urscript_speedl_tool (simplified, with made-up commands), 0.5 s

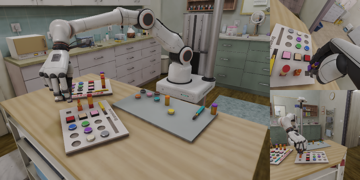R -300 324 691, 1 100 1, -3 1 -100, 9, tips 21 52 176, 34 86 179, 9 79 176, -14 61 79, -31 60 72. Base. Camera 421, -1 40 91, 100 3 0

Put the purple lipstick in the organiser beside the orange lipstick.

speedl(in_tool([-0.028, -0.001, 0.082, 0.00, -0.01, -0.04]), a=5)
rq_move(255)
set_thumb([0.002, -0.001, 0.001])
set_index([0.000, -0.002, 0.000])
set_middle([0.000, 0.000, 0.000])
set_ring([0.000, 0.000, 0.000])
set_little([0.000, 0.000, 0.000])
set_base([0.000, 0.000, 0.000])
